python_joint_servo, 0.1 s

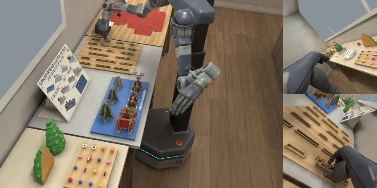R joints 69 53 -53 36 76 -91 -111, 415 -501 849, 0 0 -100, 38 93 0, 11, tips 15 28 125, 15 65 125, 6 43 74, -10 40 66, -21 39 59. L joints 91 44 2 92 50 -89 -37, 234 696 1170, 39 27 -88, -73 -49 -48, 96, tips 15 12 123, 21 -106 124, 4 -106 125, -13 -107 122, -28 -104 102. Torso joints 674. Base. Camera 676 1622 2128, -20 -73 -66, -97 22 6
right.servo_j([1.198, 0.923, -0.926, 0.627, 1.321, -1.589, -1.942])
right.gripper.move(0.011)
right.move_thumb(0.015, 0.028, 0.125)
right.move_index(0.015, 0.065, 0.125)
right.move_middle(0.006, 0.043, 0.074)
right.move_ring(-0.010, 0.040, 0.066)
right.move_little(-0.021, 0.039, 0.059)
left.servo_j([1.593, 0.773, 0.043, 1.611, 0.872, -1.561, -0.647])
left.gripper.move(0.096)
left.move_thumb(0.015, 0.012, 0.123)
left.move_index(0.021, -0.106, 0.124)
left.move_middle(0.004, -0.106, 0.125)
left.move_ring(-0.013, -0.107, 0.122)
left.move_little(-0.028, -0.104, 0.102)
torso.move(0.674)
base.move(0.000, 0.000, 0.000)

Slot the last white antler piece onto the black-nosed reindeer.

right.servo_j([1.193, 0.921, -0.924, 0.614, 1.319, -1.581, -1.954])
right.move_index(0.015, 0.064, 0.125)
right.move_middle(0.006, 0.044, 0.074)
right.move_ring(-0.010, 0.040, 0.065)
right.move_little(-0.022, 0.039, 0.059)
